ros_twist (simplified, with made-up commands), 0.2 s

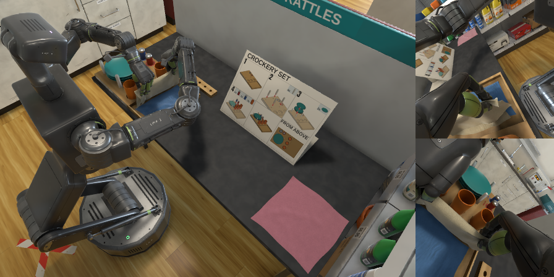R 518 96 909, 9 3 -100, -13 99 2, 0, tips 15 35 125, 25 50 126, 6 49 126, -10 43 56, -22 41 51. L 336 63 911, -15 0 -99, -15 99 2, 0, tips 15 -34 125, 24 -47 125, 8 -49 126, -10 -42 56, -22 -42 51. Base. Camera 18 -760 1753, 37 44 -82, 76 -65 0

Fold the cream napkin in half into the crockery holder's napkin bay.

right_twist: {linear: {x: 0.003, y: -0.012, z: -0.006}, angular: {x: -0.01, y: 0.00, z: 0.15}}
right_gripper: {position: 0.000}
right_thumb: {thumb_x: 0.000, thumb_y: 0.000, thumb_z: 0.000}
right_index: {index_x: 0.000, index_y: 0.000, index_z: 0.000}
right_middle: {middle_x: 0.000, middle_y: 0.000, middle_z: 0.000}
right_ring: {ring_x: 0.000, ring_y: 0.000, ring_z: 0.000}
right_little: {little_x: 0.000, little_y: 0.000, little_z: 0.000}
left_twist: {linear: {x: 0.006, y: -0.043, z: 0.004}, angular: {x: 0.00, y: 0.01, z: 0.14}}
left_gripper: {position: 0.000}
left_thumb: {thumb_x: 0.000, thumb_y: 0.000, thumb_z: 0.000}
left_index: {index_x: 0.000, index_y: 0.000, index_z: 0.000}
left_middle: {middle_x: 0.000, middle_y: 0.000, middle_z: 0.000}
left_ring: {ring_x: 0.000, ring_y: 0.000, ring_z: 0.000}
left_little: {little_x: 0.000, little_y: 0.000, little_z: 0.000}
cmd_vel: {linear: {x: 0.000, y: 0.000}, angular: {z: 0.00}}
